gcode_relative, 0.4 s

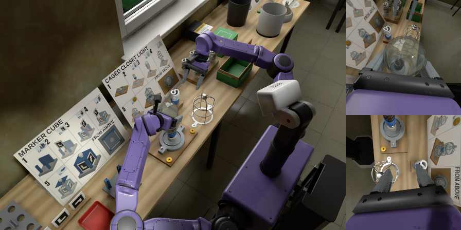R 545 -268 196, 2 46 -89, 98 15 10, 64. L 488 -36 238, 12 -81 -58, -99 -14 0, 83. Base. Camera 28 540 1153, 38 -49 -78, -79 -61 -1

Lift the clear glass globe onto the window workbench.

T1 G91 G1 X50.4 Y12.3 Z-27.3 A-17.6 B-0.2 C13.5 S63.9
T2 G91 G1 X-24.6 Y78.1 Z-35.3 A0.0 B0.0 C0.0 S77.2
